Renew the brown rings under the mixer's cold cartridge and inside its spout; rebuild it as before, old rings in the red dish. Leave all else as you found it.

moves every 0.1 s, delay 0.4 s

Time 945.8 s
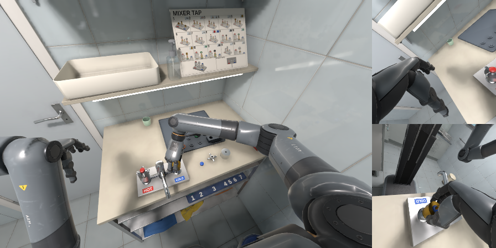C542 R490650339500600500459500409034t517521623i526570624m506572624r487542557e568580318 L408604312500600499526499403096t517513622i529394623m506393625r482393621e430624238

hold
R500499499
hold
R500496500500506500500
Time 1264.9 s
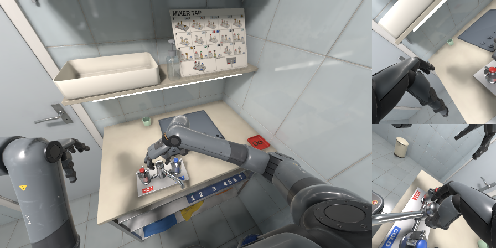C542 R472638332501600501410501457045t516516624i526577625m506577625r487540566e569595309 L408604312500600499526499403096t517513622i529394623m506393625r482393621e430624238

R499498500499483499500
hold
R501500499500500500500
R501500500t501501500i500499500m500498500
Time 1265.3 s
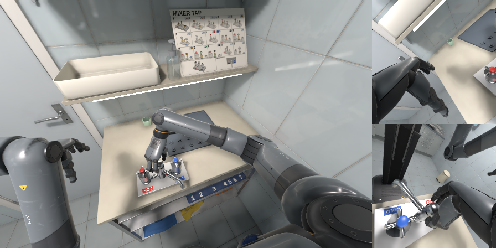C542 R472638332499600501468500405045t516516624i526577625m506577625r487540566e553588316 L408604312500600499526499403096t517513622i529394623m506393625r482393621e431624238

Rt501505500i500495500m500494500
R499500500500501500500i499495500
Rt500505500i499495500m500494500
R501500500500501500500t500504500i499494500m500494500
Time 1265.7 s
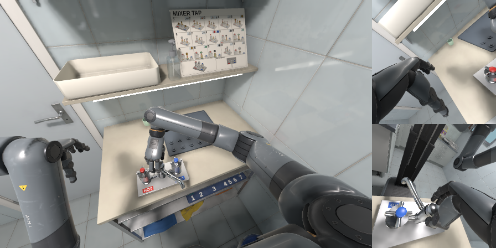C542 R471637332500600500475500403045t516516624i526577625m506577625r487540566e551588317 L408604312500600499526499403096t517513622i529394623m506393625r482393621e430624238

R501500500500502500500t500499500i499494500m500494500
R500500499500503500500i499494500m500499500
R500500500500504500500i499494500
R500500501500506500500t500508499i500497499m500495498
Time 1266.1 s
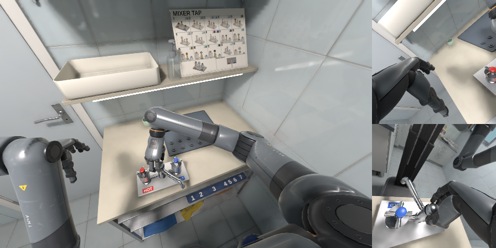C542 R472637332500600500474500403034t517520624i526572625m506570625r487540566e552588317 L408604312500600499526499403096t517513622i529394623m506393625r482393621e431624238

R500500501500521500500t501517497i500494498m500491497r500500497
R500500500500540500500t502523494i499490496m500488495
R500500500500551500500t502523494i499488496m500487495r500500497
R499500500500555500500t502523494i499487496m500486495r500500497
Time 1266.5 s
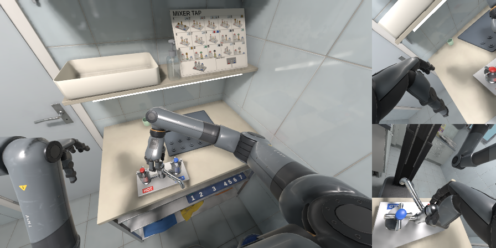C542 R472637332500600500469500405032t517519624i525566625m506569625r487540566e553588316 L408604312500600499526499403096t517513622i529394623m506393625r482393621e431624238

R499500500500555500500r500500497
R500500501500555501500r500500497e528521472
R500500501500555501500r500500497
R500500501500555500500e504529469
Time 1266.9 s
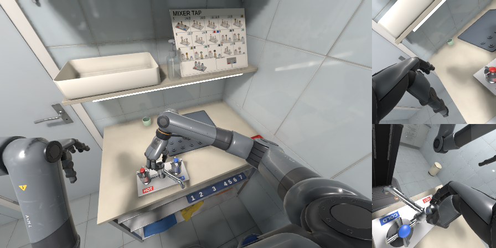C542 R471638332501600500420501440027t517523623i525566624m506568625r487540563e569595310 L408604312500600499526499403096t517513622i529394623m506393625r482393621e430624238

R500500501501555500500
R500500502501555500500r500501498
R500500502500556500500
R501500502500556499500
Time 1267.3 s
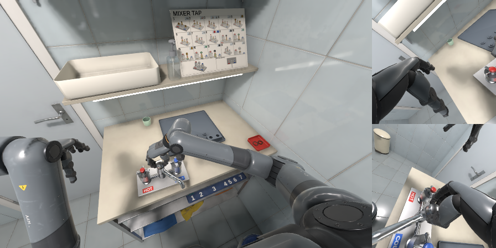C542 R471638332500600499402500518027t517523623i525566624m506568625r487540559e577605297 L408604312500600499526499403096t517513622i529394623m506393625r482393621e431624238

R501500501500555499500r500502499
R501500501500555500500
R501500501500551500500
R501500500500547499500
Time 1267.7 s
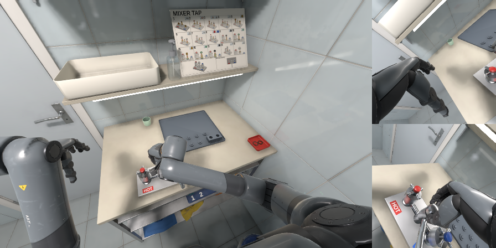C542 R470638333500600499447501585027t517523623i525566624m506567625r487541557e564617286 L408604312500600499526499403096t517513622i529394623m506393625r482393621e431624239

R500499500500539499500e455499484
R500500500500521499500
R500500499500506500500
Ri499489497m500487495
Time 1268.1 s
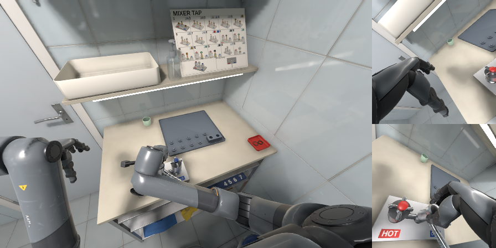C542 R471638333499600499523501597027t517523624i525565624m506567625r486543556e542621279 L408604312500600499526499403096t517513622i529394623m506393625r482393621e431624238

Rt503522494
Rt503523494
Rt502516497i499492498m500491497
R500500499500499500500t500504499i500498499m500498499
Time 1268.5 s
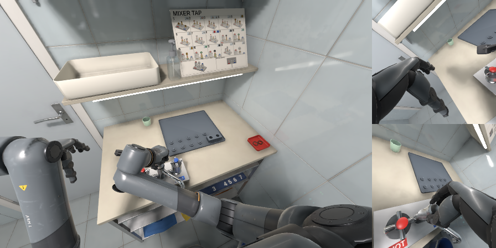C542 R471638333500600500550500587027t516523623i525565624m506567625r486543556e535620276 L408604312500600499526499403096t517513622i529394623m506393625r482393621e431624238

R500500499500498500500t500499500i500501500m500501500
Rt500499500i500501500m500501500
R500500499500497500500t500498500i500501500m500501500e505500505
R500500500500495500500t500498500i500502500m500502500
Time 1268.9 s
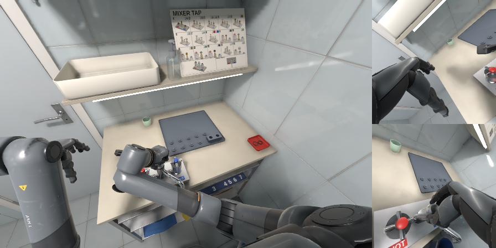C542 R471638333500600500549500587028t517522624i525566625m506568625r486543556e535620276 L408604312500600499526499403096t517513622i529394623m506393625r482393621e431624238

R500500500500487500500t500494500i501508500m500507500r500499502
R500500499500469500500t500494500i501510500m500509500r500499505
R501500499500453500500t500497500i501507500m500506500r500499505
R502499499500446500500m500502499r500499505e555496514
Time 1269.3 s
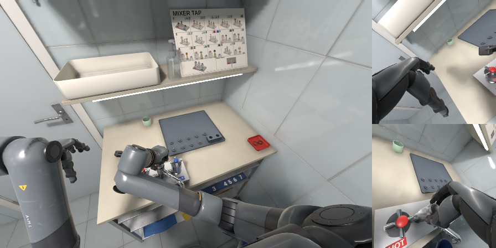C542 R471638333500600500545500589033t517520624i525569625m506570625r486543556e537620278 L408604312500600499526499403096t517513622i529394623m506393625r482393621e431624238

R502499499500445501500r500499505
R501500499500445501500r500499505
R500499499500445501500
R500499499500444501500e536472527
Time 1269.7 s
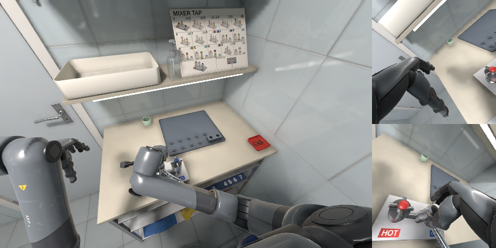C542 R471638333501600500485500599046t517515624i526578625m506578625r487541562e554620282 L408604312500600499526499403096t517513622i529394623m506393625r482393621e431624239

R501499500500444501500
R501499501500445501500
R501499501500445501500e501469534
R501498501499445500500
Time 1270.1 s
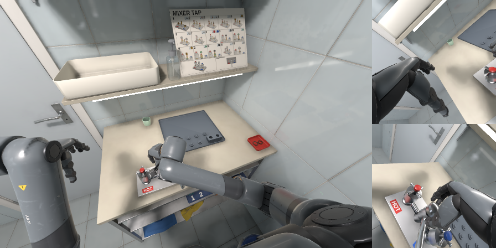C542 R471638332501600500417501555046t517515624i526578625m506578624r487540567e573612291 L408604312500600499526499403096t517513622i529394623m506393625r482393621e431624238

R500498501499445500500
R500498501499445501500
R500498500499445501500
R500498500500445500500
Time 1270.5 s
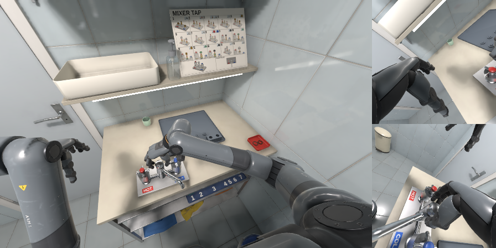C542 R471638332501600501403501476046t517515624i526578625m506578624r487540567e574598305 L408603312500600499526499403096t517513622i529394623m506393625r482393621e430624238

R500498500500451500500
R499498500499472499500
R499499500500491499500
R501500500
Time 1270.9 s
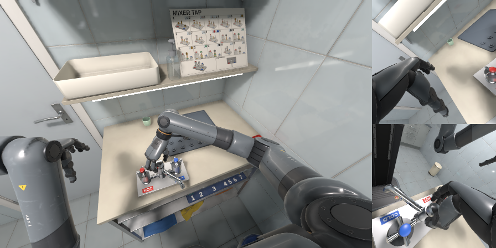C542 R472638332500600501452500412046t517515624i526578625m506578624r487540567e558590315 L408603312500600499526499403096t517513622i529394623m506393625r482393621e430624238

hold
hold
R499500500500501500500t500501500i500498500m500499500
Rt500505500i499495500m500495500
